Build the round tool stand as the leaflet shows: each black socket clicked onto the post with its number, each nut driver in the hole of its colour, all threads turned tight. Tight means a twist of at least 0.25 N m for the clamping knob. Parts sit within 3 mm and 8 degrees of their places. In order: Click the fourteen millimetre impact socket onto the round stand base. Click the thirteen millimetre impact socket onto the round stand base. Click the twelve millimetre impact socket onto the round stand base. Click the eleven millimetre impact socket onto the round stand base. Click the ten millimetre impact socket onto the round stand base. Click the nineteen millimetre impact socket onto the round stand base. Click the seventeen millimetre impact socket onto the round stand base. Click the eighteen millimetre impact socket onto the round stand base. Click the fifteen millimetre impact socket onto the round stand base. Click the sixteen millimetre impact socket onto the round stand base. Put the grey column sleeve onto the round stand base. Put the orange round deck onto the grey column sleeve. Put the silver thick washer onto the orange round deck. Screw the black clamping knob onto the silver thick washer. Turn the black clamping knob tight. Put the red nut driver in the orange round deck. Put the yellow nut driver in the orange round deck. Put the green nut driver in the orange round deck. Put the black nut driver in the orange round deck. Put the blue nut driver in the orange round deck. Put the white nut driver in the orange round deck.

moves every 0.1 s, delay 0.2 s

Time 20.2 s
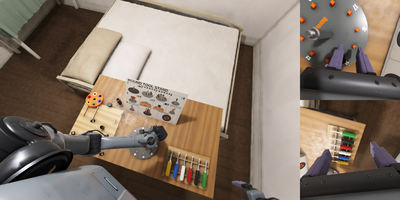C569 R599676205500600500513500401094e605572140 L492737283471595510532500595032e425651262

L443497527504511508500
L442498523504511507500
L440499519504511507500
L439499515504511507500
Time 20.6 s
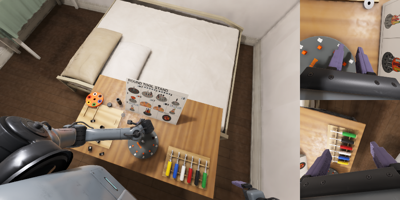C568 R599676205500600500513500401094e605572140 L468735296463591520548500588029e407646270

L439499511504511506500
L439499506504510506500
L438500502505509506500e469474517
L439500498505509505500
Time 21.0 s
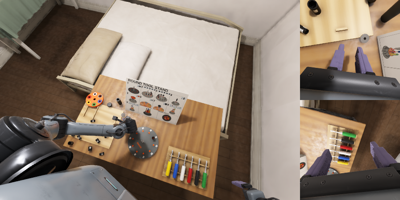C568 R599676205500600500513500401094e605572140 L441735301459585532562500579029e389635278

L440500493504508504500
L441501489503507503500
L442502484503506503500
L442502479502504503500
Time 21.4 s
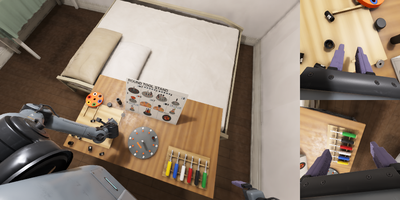C569 R599676205500600500513500401094e605572140 L414735300458580543571500570029e378624285

L444502477501503502500
L445503473
L448504469
L455505469
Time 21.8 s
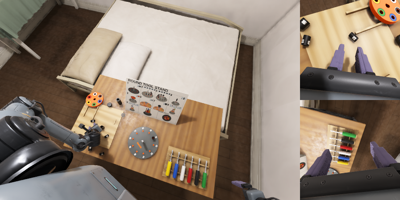C568 R599676205500600500513500401094e605572140 L389736290458577548575500566029e373619285

L463505472501500500500
L474506478
L485506485
L493503493
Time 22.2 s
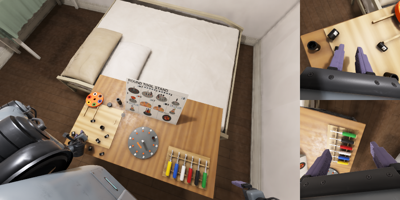C569 R599676205500600500513500401094e605572140 L370738277458577548576500566029e370620279

L498501498
hold
hold
L500508500499499500500
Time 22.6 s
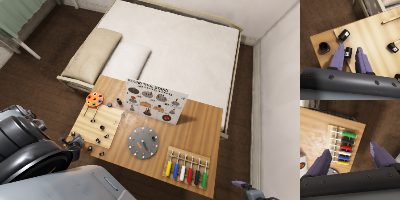C569 R599676205500600500513500401094e605572140 L367739275458577548575500566029e370620278

L500517501499498500500
L500520500
L500517500
L500512500
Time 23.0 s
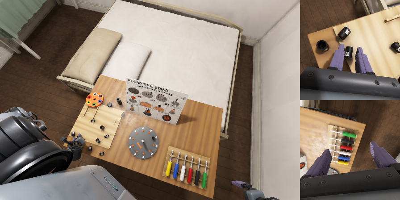C568 R599676205500600500513500401094e605572140 L367745275457577547574500567029e372623275

L501507500500500500471
L501503500
hold
hold
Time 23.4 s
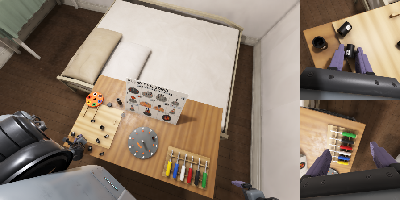C568 R599676205500600500513500401094e605572140 L367748275457577547574500567029e373625274

hold
hold
L500499500
L499492500
L500484499500499500500
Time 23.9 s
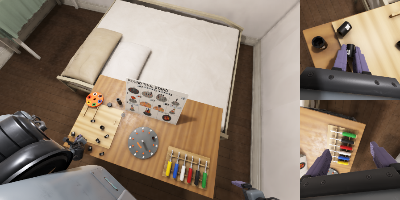C568 R599676205500600500513500401094e605572140 L368748275457577547574500567019e373625274

L506480492499497499500
L516481482496495496500
L529485470493490493500
L539490463491486490500
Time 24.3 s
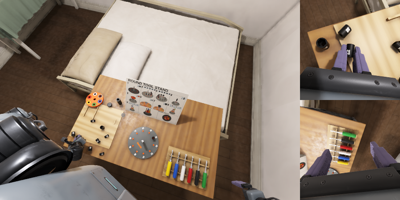C568 R599676205500600500513500401094e605572140 L370742272457579544572500569019e370620277

L547494461490484487500
L550495464490483485500
L552495468490483484500
L554496471491482483500
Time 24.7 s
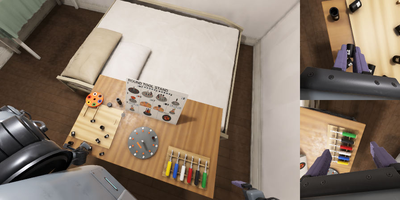C569 R599676205500600500513500401094e605572140 L388737257464590524556500583019e366617275

L556498474492481482500
L558498477493481481500
L559498482494481480500
L560499486495481480500
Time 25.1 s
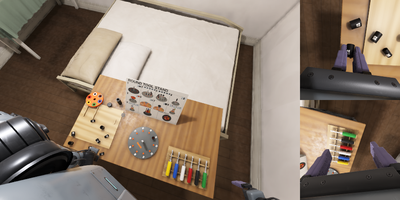C568 R599676205500600500513500401094e605572140 L412736245485599505531500595019e365617269

L562499491497481480500
L562499495499481480500
L562499500501480479500
L562500504502480479500
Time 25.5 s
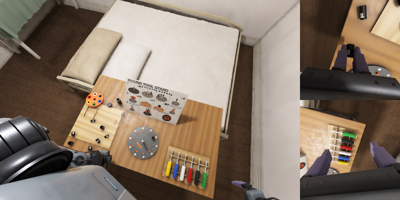C568 R599676205500600500513500401094e605572140 L438735239514599499503500600019e367622261

L561500509503481480500
L561500514505481481500
L560501518507482482500
L560502521508482483500
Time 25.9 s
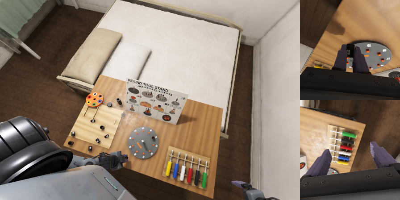C569 R599676205500600500513500401094e605572140 L466735242542590511473501596019e376631250

L557502526508483484500e541525478
L554503528508484485500e545523482
L546504528508486488500e544519484
L536506524507489491500e540515488
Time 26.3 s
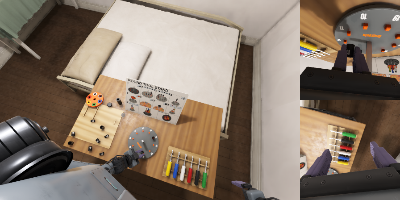C569 R599676205500600500513500401094e605572140 L491736252557575534449500586019e393641240

L521509516504493495500
L509512507502497498500
L502509501
L500503500
